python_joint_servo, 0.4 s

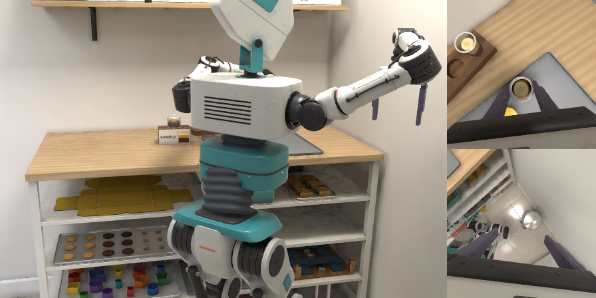R joints 2 119 19 108 125 -98 25, 340 -399 234, 0 0 -100, 0 -100 0, 128. L joints 105 24 -118 60 -82 65 50, 684 247 50, 33 9 -94, 28 -96 1, 59. Torso joints 316. Base. Camera -1274 -777 560, 81 53 -27, 55 -84 1
right.servo_j([0.027, 2.084, 0.328, 1.879, 2.173, -1.714, 0.433])
right.gripper.move(0.128)
left.servo_j([1.828, 0.426, -2.062, 1.039, -1.438, 1.134, 0.880])
left.gripper.move(0.059)
torso.move(0.316)
base.move(0.000, 0.000, 0.000)

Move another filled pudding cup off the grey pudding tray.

right.servo_j([0.028, 2.085, 0.329, 1.877, 2.174, -1.716, 0.432])
left.servo_j([1.891, 0.582, -2.090, 1.095, -1.412, 1.140, 0.763])
left.gripper.move(0.051)
